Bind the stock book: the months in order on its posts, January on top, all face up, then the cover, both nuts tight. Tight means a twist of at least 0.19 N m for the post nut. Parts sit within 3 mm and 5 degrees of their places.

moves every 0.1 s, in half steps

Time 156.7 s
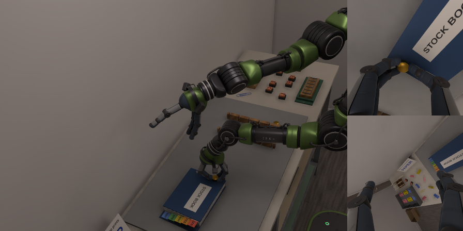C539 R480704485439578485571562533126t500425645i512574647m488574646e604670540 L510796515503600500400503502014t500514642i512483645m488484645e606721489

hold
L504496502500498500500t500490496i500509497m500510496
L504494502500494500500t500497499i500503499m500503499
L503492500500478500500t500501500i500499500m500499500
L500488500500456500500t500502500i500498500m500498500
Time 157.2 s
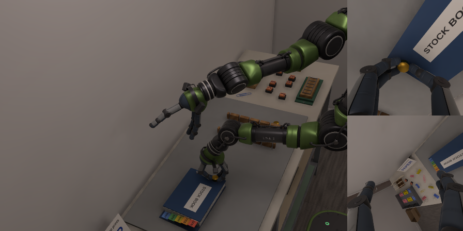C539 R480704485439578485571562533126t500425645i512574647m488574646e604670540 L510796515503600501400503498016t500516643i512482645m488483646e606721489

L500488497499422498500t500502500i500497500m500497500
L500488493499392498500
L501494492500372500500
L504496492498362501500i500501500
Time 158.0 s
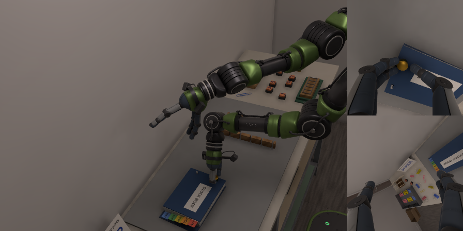C539 R480704485439578485571562533126t500425645i512574647m488574646e604670540 L510794514500600504488504401023t500519643i512479646m488479646e590715497

L513498501499360498500i500500499
L512496503500360497500
L511498505502358499500
L509498506502358499500
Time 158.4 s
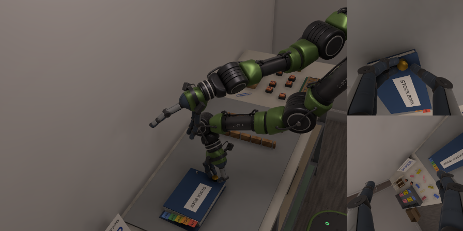C539 R480704485439578485571562533126t500425645i512574647m488574646e604670540 L512794514496600503567504426024t500519643i512479645m488478646e579709499

L509498509502358499500
L509496509503358498500
L507496510503358498500
L504498509503358498500t500503502i500499501m500499501
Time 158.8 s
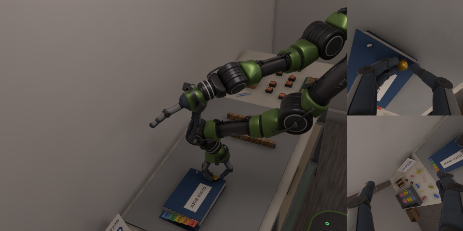C539 R480704485439578485571562533126t500425645i512574647m488574646e604670540 L512794516495600500600505502024t500519643i512479645m488478646e576707495

L501498509502358499500
L500498507503358500500i500499501
L499498508503358500500
L497498507503358500500t500501500i500499500
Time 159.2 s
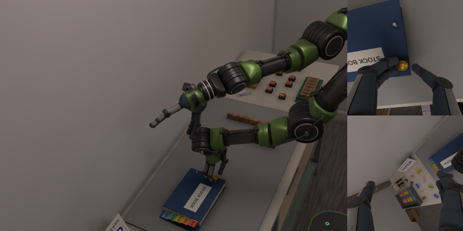C539 R480704485439578485571562533126t500425645i512574647m488574646e604670540 L512794517497600497564504577028t500522645i512478646m488477647e584712490

L496498505503358500500
L494498502501360502500
L493498500501360502500
L493498500500360503500
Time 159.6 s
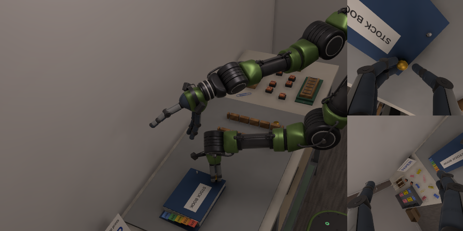C539 R480704485439578485571562533126t500425645i512574647m488574646e604670540 L510794517502600496484504599029t500523645i512477646m488477647e596718488

L495500496500364503500
L497502495500370503500t500501501m500499500
L499504496501400504500
L502504499501444504500
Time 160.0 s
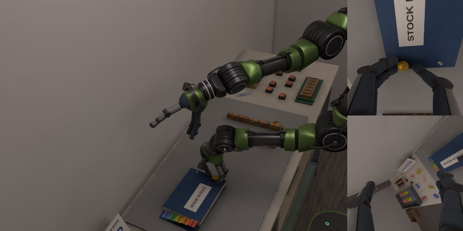C539 R480704485439578485571562533126t500425645i512574647m488574646e604670540 L509795516504600498420504559030t500524646i512477646m488477647e604721488

L504504499
hold
hold
L501498502500500500500t500494500i500504501m500505500
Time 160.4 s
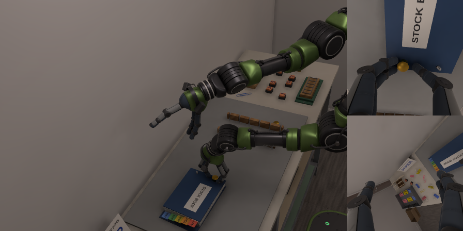C539 R480704485439578485571562533126t500425645i512574647m488574646e604669540 L510796516503600498415503552030t500524646i512477646m488476647e606721488

Li500509501
Lt500494500i500504501m500505500
L501498502t500494500i500501500m500506500
L500496503500506500500t500495498i500505498m500504499
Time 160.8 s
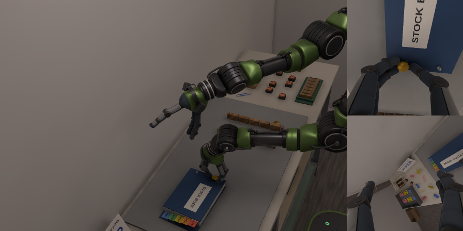C539 R480704485439578485571562533126t500425645i512574647m488574646e604670540 L510796516503600498415503552019t500517646i512480647m488481647e605721488

L500496503500516500500t500489495i500511496m500509496
L500496503500532500500t500486493i500514495m500513495
L501496504500548503500i500514495m500513495
L503496505500566503500t500485493i500517494m500515495
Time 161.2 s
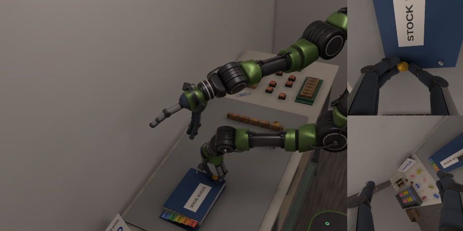C539 R480704485439578485571562533126t500425645i512574647m488574646e604670540 L509796517503600497427504568015t500514644i512481647m488482646e604720488

L505496507501582502500t500484492i500518493m500516494
L506494505500598500500t500483492i500519493m500517494
L506494505500610500500m500516494
L509494506500618500500
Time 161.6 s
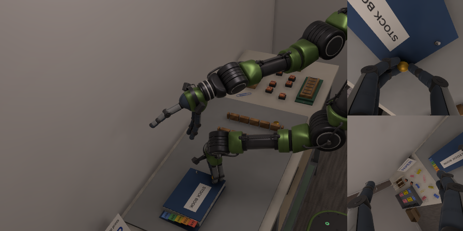C539 R480704485439578485571562533126t500425645i512574647m488574646e604670540 L510796517500600496478504597014t500514644i512482647m488483646e598719487

L511494505502620499500
L511494502502620499500
L512494499502620499500
L512494499502620499500
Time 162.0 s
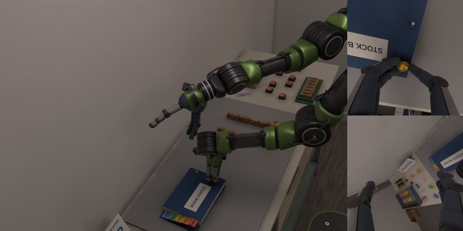C539 R479705485439578485571562533126t500425645i512574647m488574646e604670540 L511796517497600497549504587014t500514644i512482647m488483646e588715489

L510494497500618500500t500484493m500514495
L509494496499618498500
L508494494499618498500
L508494494499620498500
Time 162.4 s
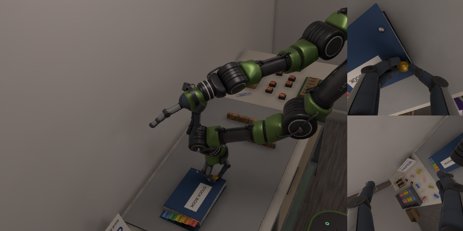C539 R480704485439578485571562533126t500425645i512574647m488574646e604670540 L512796516496600499594504533014t500514644i512482647m488483646e578709493

L507494493500620500500
L505494494500620500500
L504496492499618498500
L503496493497618500500
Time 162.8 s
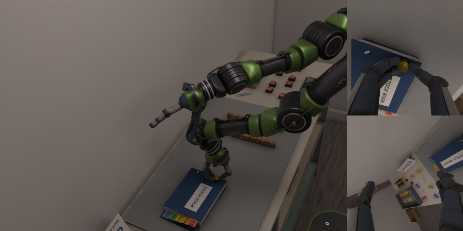C539 R480704485439578485571562533126t500425645i512574647m488574646e604670540 L512796515496600502593504463014t500514644i512482647m488484646e575706497

L500496493498618501500t500485493i500518493m500513495
L498494494498620501500
L495494493498620501500
L495494496497620500500
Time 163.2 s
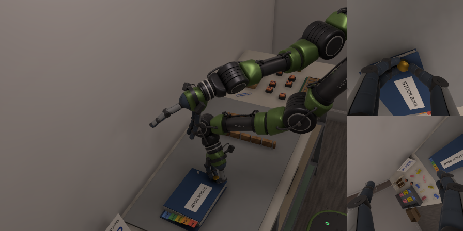C539 R480704485439578485571562533126t500425645i512574647m488574646e604670540 L511796514498600504544504410014t500514644i512482647m488484646e581709499

L493496497498620501500
L494496499498620501500
L494496499498618501500
L496494501498618501500
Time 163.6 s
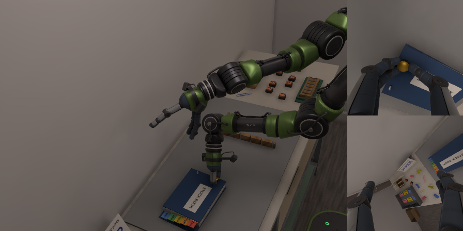C539 R480704485439578485571562533126t500425645i512574647m488574646e604670540 L510796514501600504474504404014t500514644i512482647m488484646e590715497

L495496503498618501500
L496496505498620501500
L496496505500620503500
L497496507501620502500
